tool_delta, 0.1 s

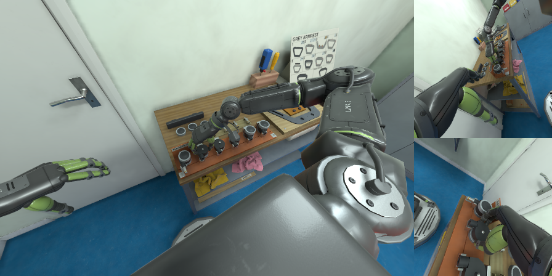R -17 499 325, 1 100 -2, -98 1 -20, 41, tips 15 19 124, 25 76 125, 7 75 125, -10 43 56, -22 42 51. L -304 357 111, 20 95 23, -61 31 -73, 96, tips 15 12 123, 21 -106 124, 4 -106 125, -13 -107 122, -28 -104 102. Base. Head -30 52. Camera 553, 0 79 61, 100 0 0

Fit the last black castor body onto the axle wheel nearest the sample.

R500501507500500500485t504534489i498481496m499484495r500500500l501500500 L500500500 B500500500
